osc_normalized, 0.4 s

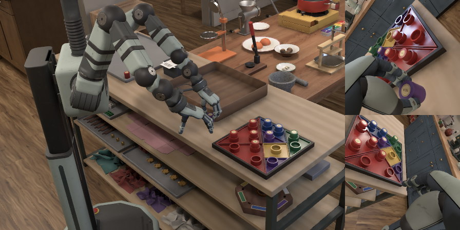R 434 -359 202, 0 0 -100, 100 0 0, 81, tips 13 -10 103, 18 89 104, 3 90 105, -11 90 102. L 531 -102 85, 0 -1 -100, -75 66 0, 23, tips 12 -20 105, 20 -56 105, 5 -56 105, -8 -36 47. Base. Camera 289 -1581 1039, 5 85 -53, 99 -11 -9

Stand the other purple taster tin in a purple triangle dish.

[-0.001, -0.004, -0.001, 0.000, 0.000, 0.000, -1.00, 0.000, 0.000, 0.000, 0.000, 0.000, 0.000, 0.000, 0.000, 0.000, 0.000, 0.000, 0.000, 0.000, -0.004, 0.000, 0.000, 0.000, 0.000, 0.80, 0.007, -0.001, -0.001, 0.000, 0.002, -0.007, 0.000, 0.000, 0.000, 0.000, 0.000, 0.000, 0.401, -0.618, 0.003]
